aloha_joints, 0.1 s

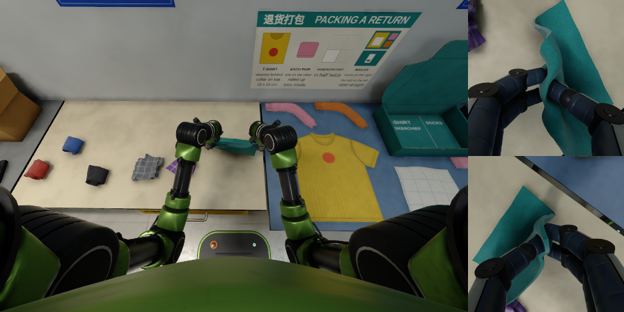R joints -16 -3 127 11 -73 155, 507 -96 955, 26 -2 -96, -76 -62 -19, 0, tips 0 -6 146, 12 4 147, -12 5 147. L joints -15 0 120 15 -72 149, 530 89 927, 24 3 -97, 71 -69 15, 0, tips 0 7 142, 12 -8 145, -12 -7 144. Torso joints 628. Base. Head 0 62. Camera 97 0 1615, 47 0 -88, 0 -100 0
[-0.257, 0.008, 2.086, 0.257, -1.261, 2.596, 0.00, 0.000, 0.007, 0.142, 0.012, -0.008, 0.145, -0.012, -0.007, 0.144, -0.271, -0.047, 2.223, 0.187, -1.281, 2.714, 0.00, 0.000, -0.006, 0.146, 0.012, 0.004, 0.147, -0.012, 0.005, 0.147, 0.628, 0.000, 0.000, 0.000, 0.000, 1.084]

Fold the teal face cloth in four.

[-0.266, -0.051, 2.097, 0.253, -1.211, 2.591, 0.00, 0.000, -0.013, 0.130, 0.012, 0.009, 0.136, -0.012, 0.010, 0.137, -0.288, -0.113, 2.233, 0.174, -1.224, 2.716, 0.00, 0.000, 0.025, 0.126, 0.012, -0.018, 0.134, -0.012, -0.018, 0.133, 0.628, 0.000, 0.000, 0.000, 0.003, 1.083]
